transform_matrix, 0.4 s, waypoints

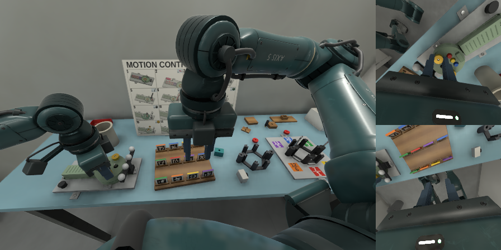R 274 -107 177, 0 0 -100, -28 -96 0, 33. L 376 133 66, 0 0 -100, 93 37 0, 21. Base. Head -19 40. Camera 110 -27 415, 72 -25 -64, -32 -95 0
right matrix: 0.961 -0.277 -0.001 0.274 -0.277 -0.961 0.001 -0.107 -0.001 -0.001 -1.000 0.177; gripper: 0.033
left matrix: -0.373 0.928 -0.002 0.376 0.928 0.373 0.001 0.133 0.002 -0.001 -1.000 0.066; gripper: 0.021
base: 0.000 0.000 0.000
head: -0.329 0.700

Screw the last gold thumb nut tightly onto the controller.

left matrix: -0.370 0.929 -0.002 0.376 0.929 0.370 0.003 0.133 0.003 -0.001 -1.000 0.066; gripper: 0.036
